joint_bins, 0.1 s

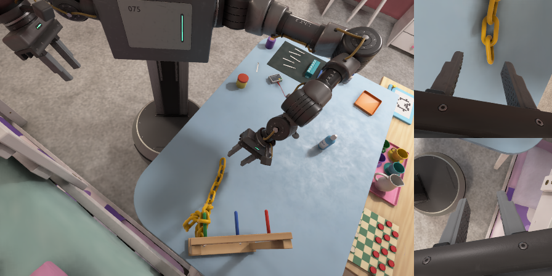R joints -12 139 44 134 -34 38 -72, 368 -194 360, 16 37 -91, 99 -12 12, 36. L joints 103 59 -117 116 -45 9 -57, 485 278 71, 13 -48 -87, -43 -82 38, 51. Torso joints 629. Base. Camera 774 89 793, -45 10 -89, 4 99 9

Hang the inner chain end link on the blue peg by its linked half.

128 128 128 128 128 128 128 84 127 129 128 129 129 126 131 118 128 128 128 128
